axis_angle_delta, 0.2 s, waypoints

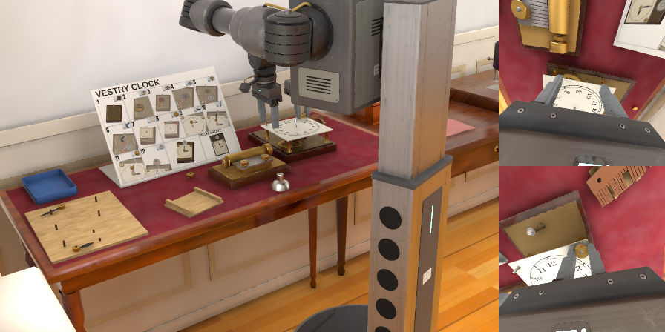R 421 -254 90, 0 -1 -100, -43 -90 0, 24. L 413 -70 120, -1 -6 -100, 93 -36 1, 70. Base. Camera -760 1301 738, 62 -68 -39, -75 -66 -5

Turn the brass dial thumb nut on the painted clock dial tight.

right position: 0.1 0.0 0.1; rotation: 0.00 -0.01 -1.00 28.0; gripper: 0.0
left position: 0.0 0.0 0.0
